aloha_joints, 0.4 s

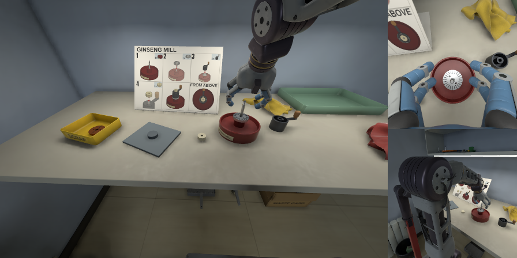R joints -10 -12 122 -16 41 119, 762 33 130, 52 -9 -85, -18 -98 -1, 69, tips 18 -43 147, 18 42 146, -18 43 146, -18 -43 146. Torso joints 181. Camera 335 193 317, 80 3 -60, 4 -100 0
[-0.174, -0.212, 2.132, -0.272, 0.709, 2.084, 0.55, 0.018, -0.043, 0.147, 0.018, 0.042, 0.146, -0.018, 0.043, 0.146, -0.018, -0.043, 0.146, 0.181]

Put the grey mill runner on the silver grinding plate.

[-0.035, -0.177, 1.997, -0.285, 0.859, 2.161, 0.55, 0.018, -0.043, 0.147, 0.018, 0.043, 0.146, -0.018, 0.043, 0.146, -0.018, -0.043, 0.146, 0.181]
